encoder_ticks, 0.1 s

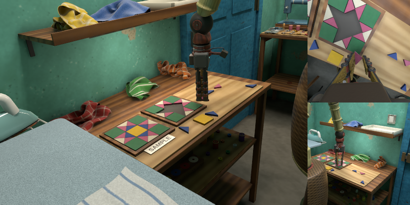R joints -19 22 39 97 -1 23 -16, 505 157 830, 0 -1 -100, 59 -81 1, 26. Torso joints 261. Camera -150 893 1273, 72 -54 -43, -63 -77 -9
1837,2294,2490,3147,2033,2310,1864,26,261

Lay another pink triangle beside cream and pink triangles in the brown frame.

1781,2330,2475,3101,2053,2327,2084,21,261
